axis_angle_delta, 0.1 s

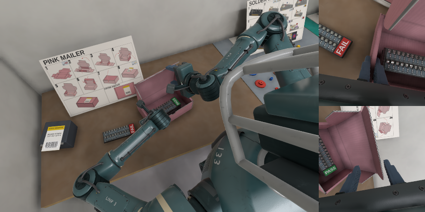R 458 -67 1064, 86 -2 -51, 51 -3 86, 55. L 452 70 855, 52 -1 -85, -3 -100 0, 9. Base. Camera 96 217 1572, 46 -27 -85, -58 -82 -5

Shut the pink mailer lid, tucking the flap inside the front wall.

right position: -0.4 0.0 1.8; rotation: 0.02 1.00 -0.01 14.7; gripper: 4.3
left position: -0.1 0.0 -0.5; rotation: 0.12 0.99 -0.07 0.3; gripper: 0.0
base: 0.0 0.0 0.0
